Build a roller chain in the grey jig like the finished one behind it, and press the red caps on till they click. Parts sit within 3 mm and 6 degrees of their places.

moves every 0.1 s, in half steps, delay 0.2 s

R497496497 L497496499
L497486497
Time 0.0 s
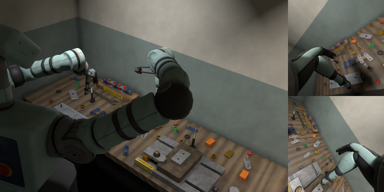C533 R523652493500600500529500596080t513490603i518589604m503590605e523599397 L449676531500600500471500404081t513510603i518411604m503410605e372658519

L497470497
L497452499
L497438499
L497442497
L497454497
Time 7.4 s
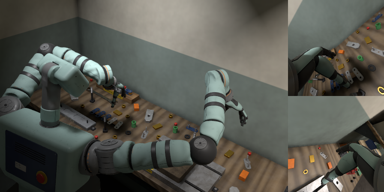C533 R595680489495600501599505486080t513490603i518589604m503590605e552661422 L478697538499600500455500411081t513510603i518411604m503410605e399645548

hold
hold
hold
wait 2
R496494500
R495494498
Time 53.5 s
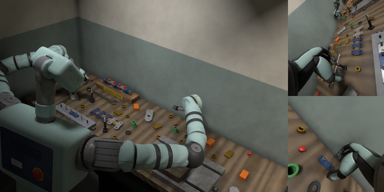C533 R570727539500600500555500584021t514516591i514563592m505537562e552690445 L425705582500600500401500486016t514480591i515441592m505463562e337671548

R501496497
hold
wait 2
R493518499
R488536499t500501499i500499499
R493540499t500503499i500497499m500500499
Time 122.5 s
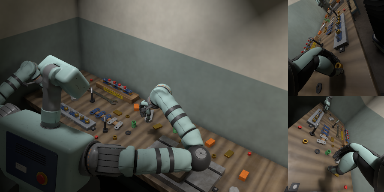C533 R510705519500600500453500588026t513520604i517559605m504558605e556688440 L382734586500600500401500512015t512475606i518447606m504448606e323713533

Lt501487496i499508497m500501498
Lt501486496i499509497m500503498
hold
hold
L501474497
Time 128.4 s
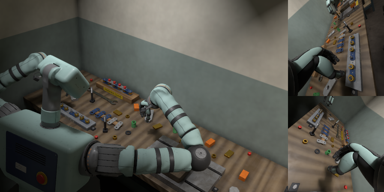C533 R510705519500600500453500588026t513520604i517559605m504558605e556688440 L410707562499600501400499491032t513483605i518439606m504439606e327694543

L607498425499486498500e600494560
L607498425499486498500e614490558
L608498423499486498500e629486551
L608498423499488498500e641482539
L608496424501488497500e643476525
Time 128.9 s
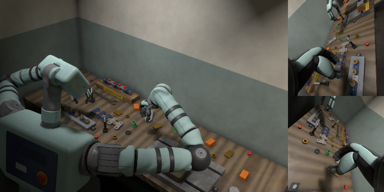C533 R510705519500600500453500588026t513520604i517559605m504558605e556688440 L439706542498600500403498477032t513483605i518439606m504439606e355689558

L607500425501486497500e643476510
L601514428501488497500e636488495
L591534434501490497500e618508484
L563564454498492496500e578542482
L531586473498494496500e538570487
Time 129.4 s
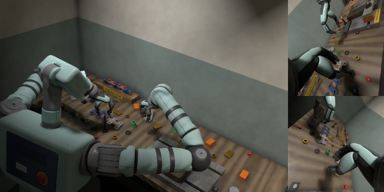C533 R510705519500600500453500588026t513520604i517559605m504558605e556687440 L468708522499600501406499465032t513483605i518439606m504438606e393683559

L509576487499496498500e514568492
L502548495
L498522496
L498506496
hold
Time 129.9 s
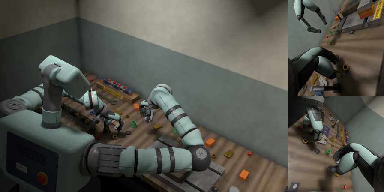C533 R510705519500600500453500588026t513520604i517559605m504558605e556688440 L475726518499600500408499461032t513483605i518439606m504438606e398695557

hold
L501512497501498497500
L503528497t500497500i500502500m500502500
L503530497
L499524498
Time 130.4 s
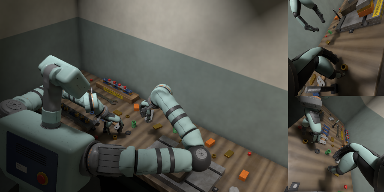C533 R510705519500600500453500588026t513520604i517559605m504558605e556688440 L475728517500600500408500461032t513483605i518439606m504438606e398697556

L497512499
L497502499
hold
L497498499t500496500i500505500m500504500
Lt500494500i500507500m500506500
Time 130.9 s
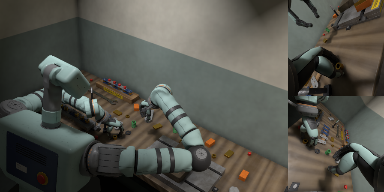C533 R510705519500600500453500588026t513520604i517559605m504558605e556688440 L476734517500600500408501460027t513480605i518441606m504440606e398701556

Li500507500
Lt500494499i500507499m500506499
Lt500499499i500503499m500506499
hold
Lt500495499i499504499m499500500
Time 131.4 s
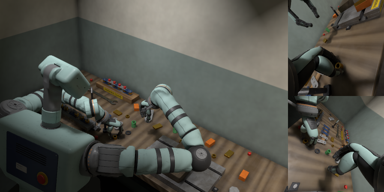C533 R510705519500600500453500588026t513520604i517559605m504558605e556688440 L476734517500600500408501460016t513476605i518447606m504448605e398701556

Lt501490498i499506499
Lt501488497m500500499
Lt501490498i500506498
Li500507498m501503499
Lm500503499
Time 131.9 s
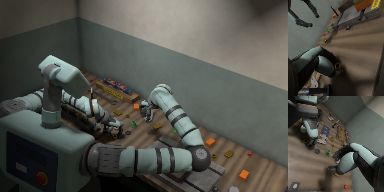C533 R510705519500600500453500588026t513520604i517559605m504558605e556688440 L476734517500600500408501460014t512475604i518448606m503448605e398701556

hold
hold
Lt501490497
Li499508497
hold
hold
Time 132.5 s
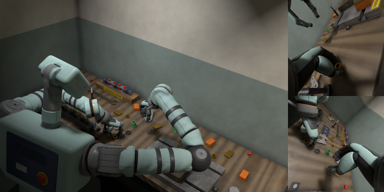C533 R510705519500600500453500588026t513520604i517559605m504558605e556688440 L476734517500600500408501460014t512474605i518448606m503448605e398701556

L496470500
L496440500500502500500t502489497
L492412501499506503500
L482394508500508504500e490424511
L458398523500510504500t502488497i499509498e458438515
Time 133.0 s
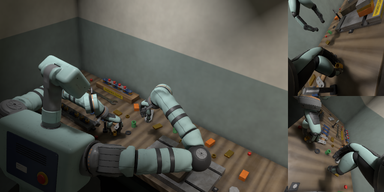C533 R510705519500600500453500588026t513520604i517559605m504558605e556688440 L475722517500600500407500462014t512475604i518448606m503448605e398692557

L432420540498514505500e424458517
L411454556499514507500i499509497m500503499e397490516
L398482566500514509500e381518508
L393496568498516510500
L393500568498518510500
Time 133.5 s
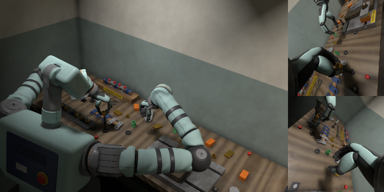C533 R510705519500600500453500588026t513520604i517559605m504558605e556688440 L456705530494600500404494474013t512474605i518448606m503448605e376683561

L395500568497516508500
L395502568497514508500e388516465
L395508568500514509500e400518460
L402520564500514509500e415518457
L427550546499510507500e439532462
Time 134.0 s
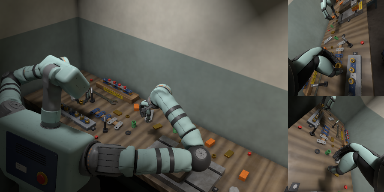C533 R510705519500600500453500588026t513520604i517559605m504558605e556688440 L427706549488599499401488489013t512474605i518448606m503448605e343688553

L455578527498508505500e465550472
L479570512500506504500
L493548503
L499522498
hold
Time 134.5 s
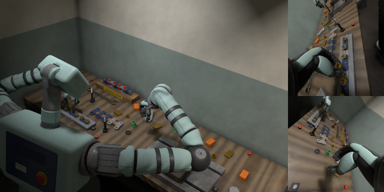C533 R510705519500600500453500588026t513520604i517559605m504558605e556688440 L416722557484599499401484496013t512474605i518448606m503448605e332698546

L499498498
hold
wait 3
L501496497
hold
L499498498
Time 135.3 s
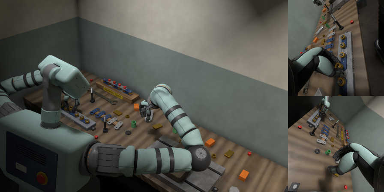C533 R510705519500600500453500588026t513520604i517559605m504558605e556688440 L416723557483599500401483496013t512474605i518448606m503448605e333698546

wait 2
L501500497
L504502498
L502502499
L499502498
hold
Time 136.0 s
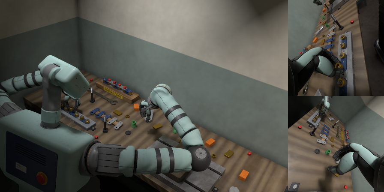C533 R510705519500600500453500588026t513520604i517559605m504558605e556688440 L417724557483599499401483496013t512474605i518448606m503448605e333699546

L497498497
L495498498
L495498498
hold
L497498499501500497500
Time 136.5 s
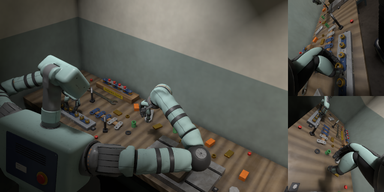C533 R510705519500600500453500588026t513520604i517559605m504558605e556688440 L416725557483599500401483496013t512474605i518448606m503448605e332699546

L499498498499500494500
L499498498500500491500
hold
hold
L497500497501500487500
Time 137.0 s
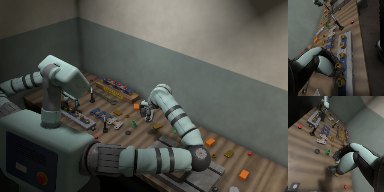C533 R510705519500600500453500588026t513520604i517559605m504558605e556688440 L416725557487599500401487496013t512474605i518448606m503448605e331701544

L495504498500500476500
L493508499501500482500
L497508497
L499508498
L501506497t501491498i500507498m501502499
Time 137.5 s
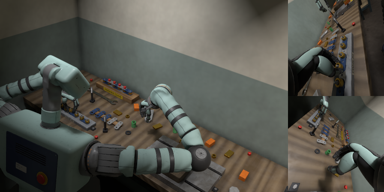C533 R510705519500600500453500588026t513520604i517559605m504558605e556688440 L416727557500600500400500496013t512474605i518448606m503448605e327707539

L501502497t500497499i500502499m500501499
Lt500501500i500499500m500499500
Lt500501500i500498500
Lt500502500i500498500m500498500
Lt500502500i500498500m500497500
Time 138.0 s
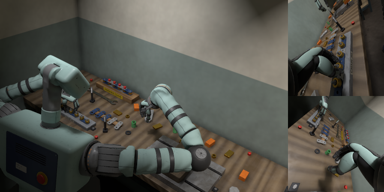C533 R510705519500600500453500588026t513520604i517559605m504558605e556688440 L416728557500600500400500496016t512476605i518447606m503448605e327708539

Lt500505500i499494500m500494500
Lt501503500i500495500
hold
hold
hold
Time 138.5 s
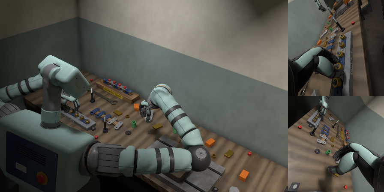C533 R510705519500600500453500588026t513520604i517559605m504558605e556688440 L416728557500600500400500496026t512480605i518441606m503442605e327708539

hold
L499468498e504490509
L505442498500496500500t500501499i500499499m501499500
L542440496500480500500t500507499i500494499m501493500
L581448494500460500500t500513500i500488500m500488500
L600468494500446500500t500517500i500483500m500483500e596474566
